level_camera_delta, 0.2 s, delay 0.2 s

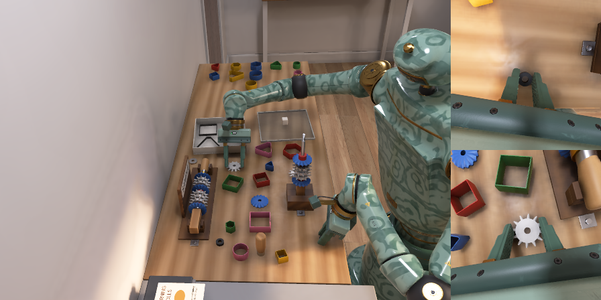R -25 917 1112, -6 83 -55, -100 -1 9, 43. L 217 922 776, -33 94 9, 24 -1 97, 22. Base. Camera 937, -4 61 79, 100 6 0

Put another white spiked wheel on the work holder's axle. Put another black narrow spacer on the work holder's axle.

R500503500500500500496 L500502501500500500478 B500500500
